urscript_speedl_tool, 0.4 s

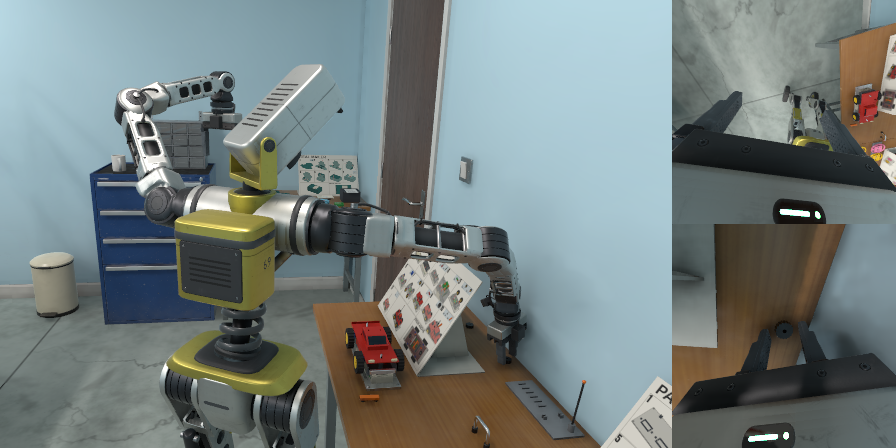R 503 697 1188, 18 98 13, 79 -22 58, 39. L -337 203 1471, 0 100 0, 94 0 -34, 110. Base. Camera 721, 1 27 96, 100 -4 0

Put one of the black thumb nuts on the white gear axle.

speedl(in_tool([0.001, -0.002, 0.006, 0.00, 0.00, 0.00]), a=5) # right
rq_move(165) # right
speedl(in_tool([0.000, 0.000, 0.000, 0.00, 0.00, 0.00]), a=5) # left
rq_move(0) # left
set_base([0.000, 0.000, 0.000])
